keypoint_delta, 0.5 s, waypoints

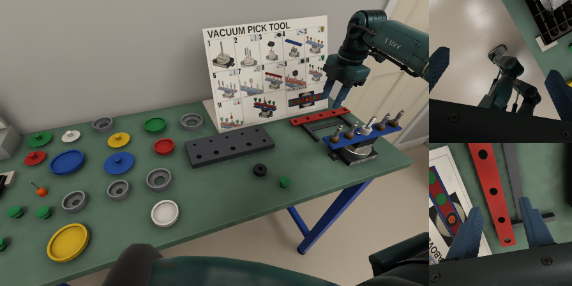R 360 364 552, -1 100 -1, 31 0 -95, 42. L -524 236 -18, -1 100 1, 46 0 89, 110. Base. Head -18 45. Camera 453, 0 71 71, 100 0 0

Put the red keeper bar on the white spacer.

R497552509500499502501500502 L500500500 B500500500 E500500
